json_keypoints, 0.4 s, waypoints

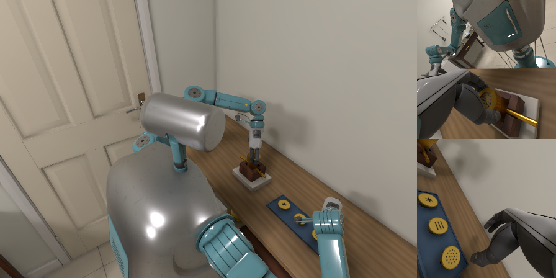R 518 -273 937, 33 -2 -95, 87 39 29, 65, tips 15 7 125, 21 87 126, 4 87 125. L 514 117 952, 1 1 -100, 60 80 1, 50, tips 15 -13 124, 22 -78 125, 4 -79 126. Base. Camera -109 -479 1676, 44 68 -59, 83 -56 -3
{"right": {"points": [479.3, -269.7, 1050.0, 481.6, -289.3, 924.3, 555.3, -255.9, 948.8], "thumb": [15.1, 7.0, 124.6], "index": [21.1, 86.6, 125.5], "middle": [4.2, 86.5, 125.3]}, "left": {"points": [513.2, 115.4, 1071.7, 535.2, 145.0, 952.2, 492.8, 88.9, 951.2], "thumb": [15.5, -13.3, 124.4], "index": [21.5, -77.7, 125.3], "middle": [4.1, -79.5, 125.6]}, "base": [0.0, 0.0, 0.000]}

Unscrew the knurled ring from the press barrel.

{"right": {"points": [479.0, -270.3, 1050.0, 481.1, -289.6, 924.3, 554.9, -256.4, 948.9], "thumb": [15.3, 6.7, 124.6], "index": [21.1, 87.0, 124.8], "middle": [4.2, 86.7, 125.4]}, "left": {"points": [512.7, 115.6, 1072.6, 512.5, 142.4, 952.4, 513.5, 87.0, 952.8], "thumb": [17.0, -46.9, 116.4], "index": [20.6, -56.5, 121.1], "middle": [4.4, -66.2, 122.2]}, "base": [-0.1, -0.1, 0.000]}
